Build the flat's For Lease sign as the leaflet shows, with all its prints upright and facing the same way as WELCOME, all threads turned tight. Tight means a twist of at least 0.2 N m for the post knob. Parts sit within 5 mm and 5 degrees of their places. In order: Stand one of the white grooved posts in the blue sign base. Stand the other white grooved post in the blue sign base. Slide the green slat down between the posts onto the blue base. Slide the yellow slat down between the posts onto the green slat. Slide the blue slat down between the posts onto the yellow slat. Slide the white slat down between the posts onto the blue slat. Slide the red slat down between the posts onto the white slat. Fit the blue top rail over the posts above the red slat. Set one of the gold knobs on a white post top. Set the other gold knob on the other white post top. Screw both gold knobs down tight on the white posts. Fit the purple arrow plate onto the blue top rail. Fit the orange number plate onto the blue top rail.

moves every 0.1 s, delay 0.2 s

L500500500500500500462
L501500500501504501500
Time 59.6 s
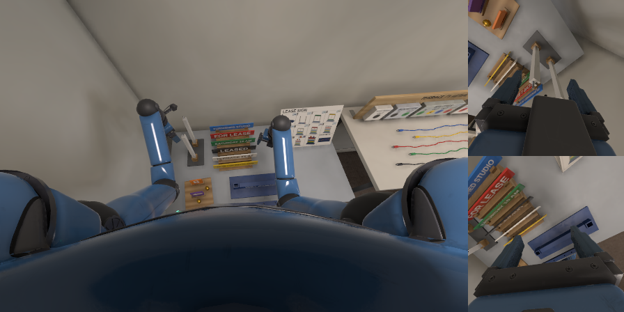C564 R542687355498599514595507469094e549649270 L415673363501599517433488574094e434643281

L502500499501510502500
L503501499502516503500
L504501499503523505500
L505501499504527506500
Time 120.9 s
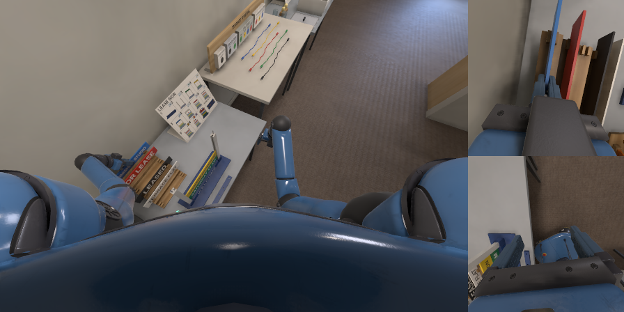C564 R542687355498599514595507469094e549649270 L346710338518590538589501455009e400635273

R500477500e500478500 L499476500e500478500
R501475499e500479501 L500475500e501480500
R501476499e500480501 L500476500e501481500
R500481500e500480500 L500480500e500480500
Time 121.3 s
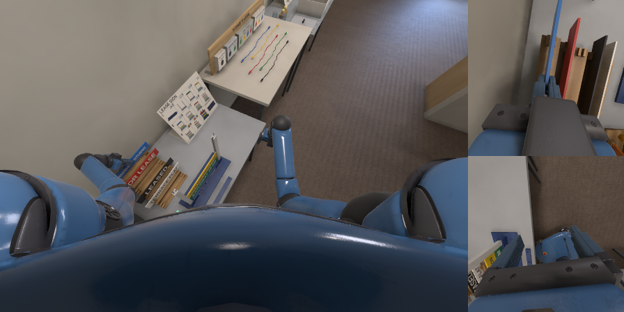C564 R542685355498599514595507469094e549649270 L346709338518590538589501455009e400635273

R500488500e500481498 L500487500e498479501
R500495500 L500495500
hold
hold
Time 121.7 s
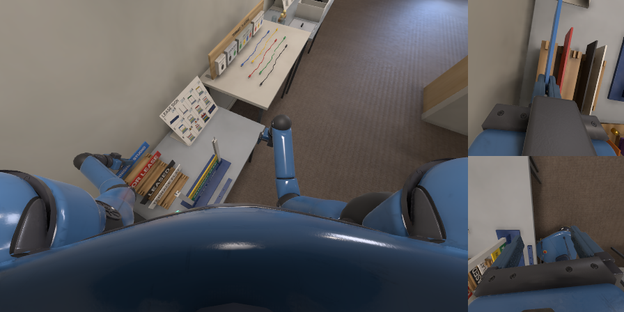C564 R542687355498599514595507469094e549649270 L346710338518590538589501455009e399635273

hold
hold
L509495498
L520491497
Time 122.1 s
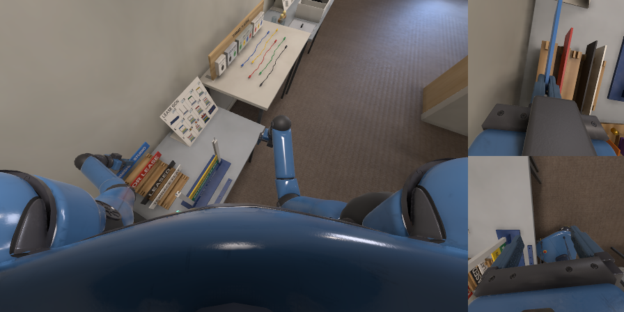C564 R542687355498599514595507469094e549649270 L346710338518590538589501455009e400635273

L531486496
L541481495
L549478493
L553477492
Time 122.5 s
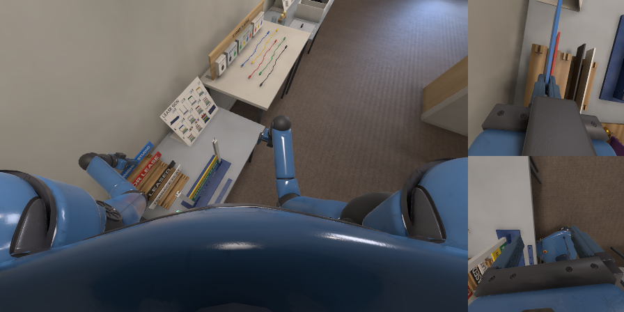C564 R542687355498599514595506469094e549649270 L359704336518591538589501455009e413643267

L554477493
L554477493500501499500
L554476493
L554476494
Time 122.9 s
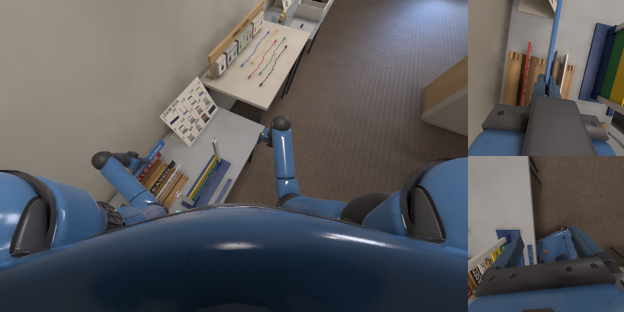C564 R542687355498599514595507469094e549649270 L385693333518591538589501455009e430650257

L554477494
L554478493
L555478493
L555478493
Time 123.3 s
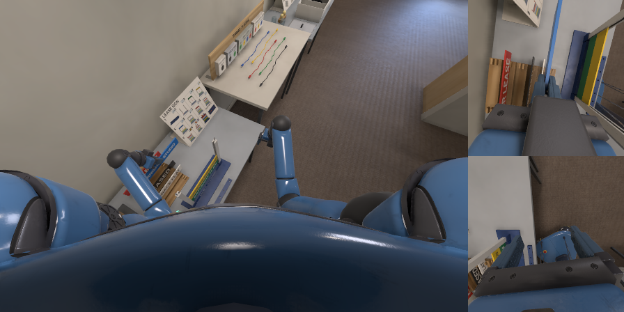C564 R542687355498599514595506469094e549649270 L406684330518591538589501455009e442651246

L555479493500501499500
L555481493
L554482493
L552483494
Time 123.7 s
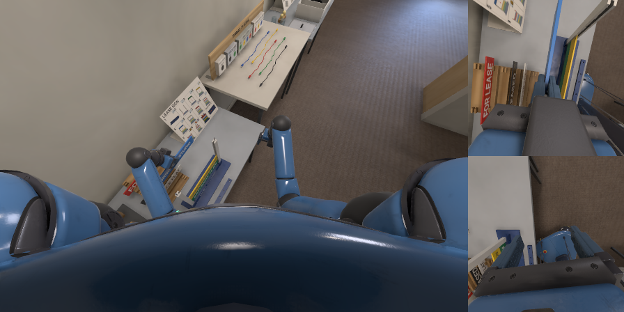C564 R542687355498599514595507469094e549649270 L430675328518591538589501454009e447651236

L544486495
L534491496
L521500498
L511506499500501499500
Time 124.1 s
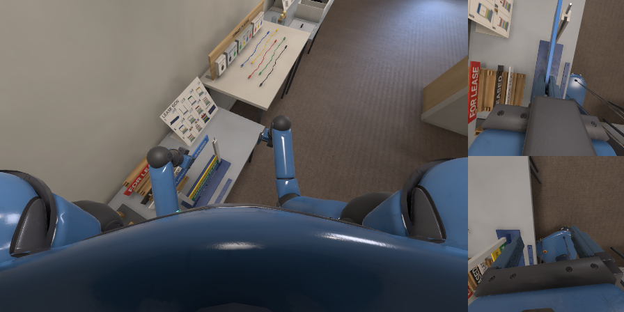C564 R542687355498599514595507469094e549649270 L450669325518591538589501454009e444650231

L504505499
hold
L500500500
hold
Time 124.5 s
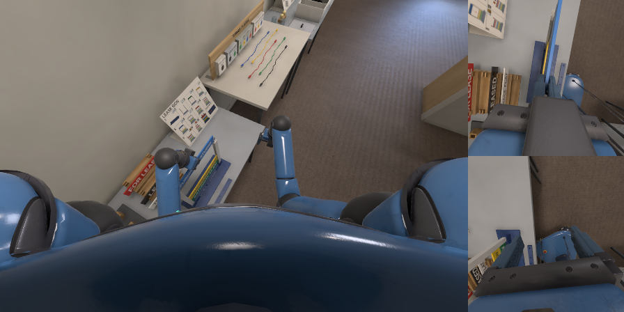C564 R542687355498599514595507469094e549649270 L453671325520590538589500454009e444650230

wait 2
L500501500
L500503500
L500505500
L500505500
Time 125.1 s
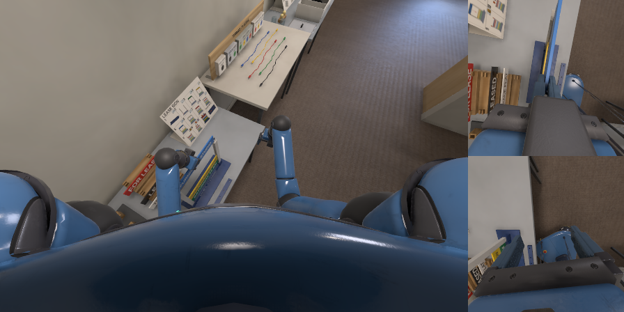C564 R542687355498599514595507469094e549649270 L453672325520591538589500453009e444650229

L500505500
L500505500
L500506500
L500506500
